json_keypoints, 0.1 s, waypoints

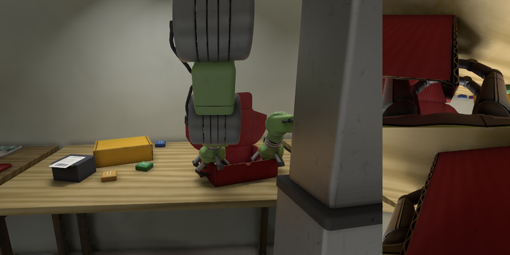R 483 -125 11, 51 -10 -86, -1 99 -12, 6, tips 18 -9 131, 18 13 127, -18 14 130, -18 -8 130. L 455 120 25, 47 -2 -88, -8 99 -7, 25, tips 18 19 128, 18 -22 129, -18 -16 131, -18 18 127. Base. Camera -373 316 402, 96 -15 -23, -16 -99 -3
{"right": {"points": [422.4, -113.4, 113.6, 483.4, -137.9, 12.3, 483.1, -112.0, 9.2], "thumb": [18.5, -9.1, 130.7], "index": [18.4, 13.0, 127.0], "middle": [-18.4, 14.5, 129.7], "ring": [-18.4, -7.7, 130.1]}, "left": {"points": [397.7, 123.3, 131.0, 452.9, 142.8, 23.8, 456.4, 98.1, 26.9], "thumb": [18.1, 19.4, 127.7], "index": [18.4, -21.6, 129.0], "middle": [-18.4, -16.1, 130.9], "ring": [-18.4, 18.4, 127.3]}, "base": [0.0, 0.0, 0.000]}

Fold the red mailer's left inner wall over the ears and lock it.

{"right": {"points": [421.0, -115.7, 107.2, 481.8, -137.8, 5.7, 481.5, -117.9, 3.2], "thumb": [18.5, -5.3, 128.6], "index": [18.4, 8.5, 127.3], "middle": [-18.4, 9.5, 128.3], "ring": [-18.4, 0.7, 125.9]}, "left": {"points": [397.3, 133.7, 132.1, 453.7, 136.3, 25.3, 454.9, 108.3, 29.0], "thumb": [18.1, 17.4, 126.7], "index": [18.4, -14.6, 124.9], "middle": [-18.4, -1.1, 122.9], "ring": [-18.4, 14.4, 125.3]}, "base": [0.0, 0.1, 0.001]}
